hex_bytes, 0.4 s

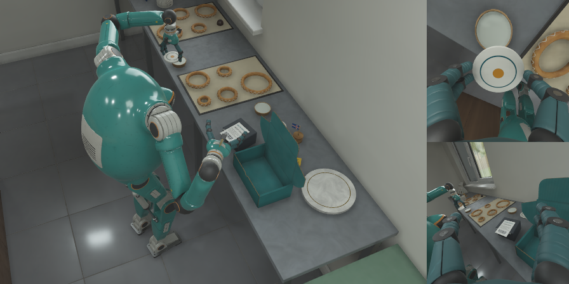R 67 1236 1152, 28 10 95, 94 19 -30, 126, tips 0 -75 146, 12 74 147, -12 74 147. L -199 1447 1885, 1 100 0, 80 0 -60, 86, tips 0 53 145, 12 -50 146, -12 -50 146. Base. Camera 1548, 1 75 66, 100 -1 0

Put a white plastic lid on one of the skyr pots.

80080080080080080000080080080080080080080080080086B7E68418008008006F6800800800800800800800800800800800800
